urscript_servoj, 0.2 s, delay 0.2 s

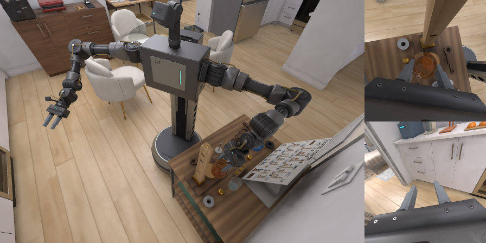R joints 84 79 -120 100 17 -15 -92, 617 -531 191, 94 10 -33, 10 -99 0, 44. L joints 112 87 -111 122 -66 9 -107, 411 444 197, 26 -34 -90, -80 -59 -1, 51. Torso joints 711. Base. Camera 829 402 953, -59 -26 -77, -43 90 2
servoj([1.4624, 1.3722, -2.0865, 1.7377, 0.2924, -0.2575, -1.6097]) # right
rq_move(153) # right
servoj([1.9494, 1.5148, -1.9346, 2.1209, -1.1491, 0.1539, -1.8666]) # left
rq_move(136) # left
set_torso([0.711])
set_base([0.000, 0.000, 0.0000])

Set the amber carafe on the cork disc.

servoj([1.4625, 1.3732, -2.0865, 1.7388, 0.2930, -0.2575, -1.6104]) # right
servoj([1.8001, 1.4849, -2.0079, 2.2011, -0.9749, 0.0330, -1.9133]) # left
rq_move(151) # left
set_base([0.000, 0.000, -0.0003])
